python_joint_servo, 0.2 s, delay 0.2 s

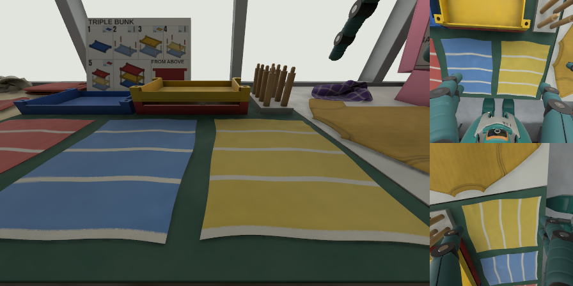R joints 88 70 -38 127 -78 107 85, 389 -191 152, -2 4 -100, -99 10 2, 126, tips 0 -75 146, 12 74 147, -12 74 147. L joints 121 39 -56 96 -77 109 -3, 439 -3 240, 0 0 -100, 0 -100 0, 126, tips 0 75 145, 12 -74 147, -12 -74 147. Torso joints 397. Base. Head 0 32. Camera 187 0 144, 85 0 -53, 0 -100 0
right.servo_j([1.538, 1.229, -0.655, 2.224, -1.354, 1.860, 1.477])
right.gripper.move(0.126)
right.move_thumb(0.000, -0.075, 0.146)
right.move_index(0.012, 0.074, 0.147)
right.move_middle(-0.012, 0.074, 0.147)
left.servo_j([2.109, 0.678, -0.986, 1.668, -1.347, 1.905, -0.052])
left.gripper.move(0.126)
left.move_thumb(0.000, 0.075, 0.145)
left.move_index(0.012, -0.074, 0.147)
left.move_middle(-0.012, -0.074, 0.147)
torso.move(0.397)
base.move(0.000, 0.000, 0.000)
head.move(0.001, 0.558)

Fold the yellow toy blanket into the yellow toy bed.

right.servo_j([1.615, 1.215, -0.730, 2.239, -1.360, 1.851, 1.459])
left.servo_j([2.110, 0.678, -0.985, 1.668, -1.346, 1.905, -0.051])
